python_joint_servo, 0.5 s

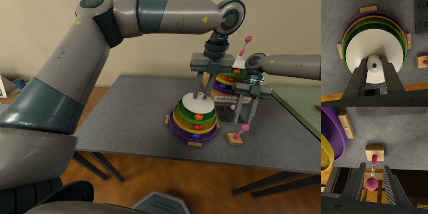R joints 110 35 -120 85 -43 103 -135, 520 -252 940, -64 3 -77, -5 -100 0, 38. L joints 114 10 -93 94 -66 90 -88, 536 -49 1037, 0 0 -100, 16 -99 0, 31. Torso joints 595. Camera 135 21 1324, 69 19 -69, 26 -97 0
right.servo_j([1.928, 0.606, -2.100, 1.481, -0.749, 1.789, -2.360])
right.gripper.move(0.038)
left.servo_j([1.996, 0.173, -1.620, 1.636, -1.158, 1.573, -1.528])
left.gripper.move(0.031)
torso.move(0.595)

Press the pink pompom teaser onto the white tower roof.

right.servo_j([1.888, 0.656, -2.105, 1.617, -0.791, 1.690, -2.304])
left.servo_j([2.003, 0.171, -1.614, 1.626, -1.150, 1.583, -1.533])
left.gripper.move(0.062)
